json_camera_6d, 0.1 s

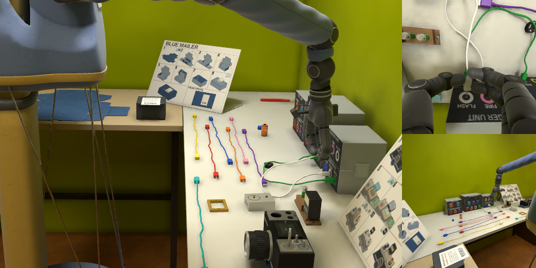R 346 63 1565, 7 92 38, -7 -37 92, 5, tips 0 -18 160, 15 5 160, -15 15 161. Base. Camera 640, 3 -95 -31
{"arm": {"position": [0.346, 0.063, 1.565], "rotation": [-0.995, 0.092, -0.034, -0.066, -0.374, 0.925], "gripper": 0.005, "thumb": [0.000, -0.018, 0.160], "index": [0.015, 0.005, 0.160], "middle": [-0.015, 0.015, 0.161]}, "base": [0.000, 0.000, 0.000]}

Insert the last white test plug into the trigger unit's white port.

{"arm": {"position": [0.353, 0.064, 1.566], "rotation": [-0.996, 0.067, -0.052, -0.073, -0.375, 0.924], "gripper": 0.000, "thumb": [0.000, -0.005, 0.152], "index": [0.015, -0.004, 0.154], "middle": [-0.015, 0.005, 0.156]}, "base": [0.000, 0.000, -0.001]}
